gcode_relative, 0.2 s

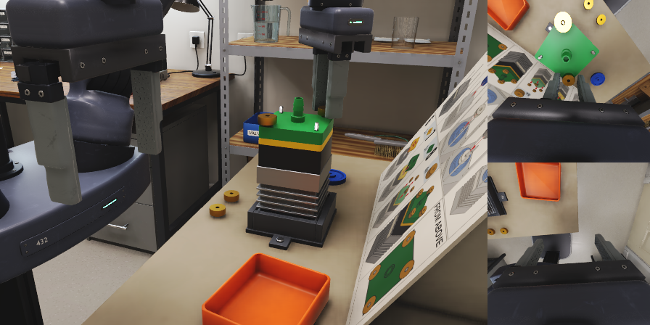R 452 -193 176, 0 0 -100, 10 -99 0, 96. L 538 110 164, 0 0 -100, -66 75 0, 31. Camera 691 -430 301, -42 83 -37, 89 46 0

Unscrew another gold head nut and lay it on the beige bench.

T2 G91 G1 X-0.3 Y-0.6 Z-0.8 A0.2 B-0.4 C-25.7 S31.3
